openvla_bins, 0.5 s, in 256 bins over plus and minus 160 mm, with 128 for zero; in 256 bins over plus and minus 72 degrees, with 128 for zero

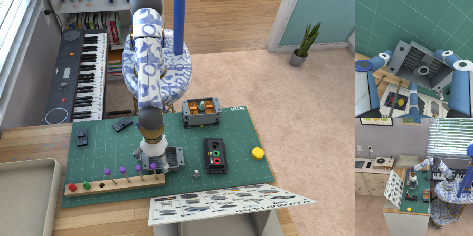R -80 150 911, -1 59 80, 99 -9 8, 96, tips 0 -56 147, 49 28 146, -48 27 147. Base. Camera 873, 2 -59 -81

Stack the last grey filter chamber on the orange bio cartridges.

137 89 95 128 128 128 138 128 135 127 120 124 126 135 125 126 128 128 128
